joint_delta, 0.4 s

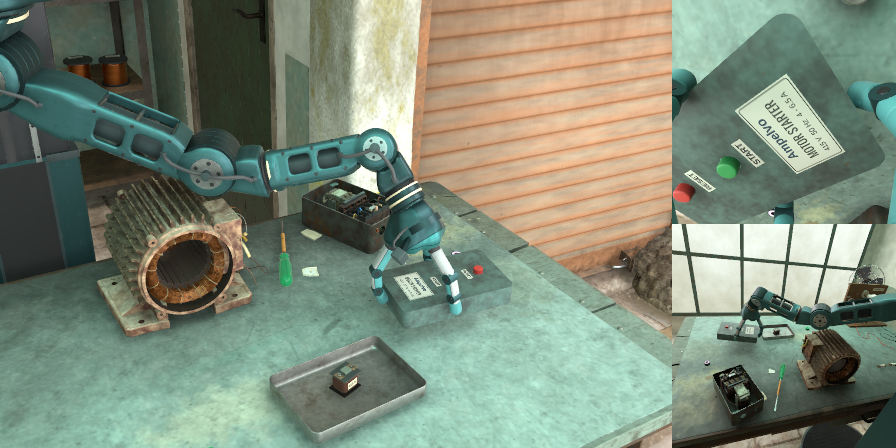R joints -60 59 45 -30 -69 -129, 452 538 926, 6 12 -99, -97 -21 -8, 130, tips 0 -79 153, 53 30 153, -69 40 154. Torso joints 632. Camera 1283 -87 1626, -76 43 -49, 48 88 2

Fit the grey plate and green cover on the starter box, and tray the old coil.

R463515518418374775485t500519503i478487498m522488504
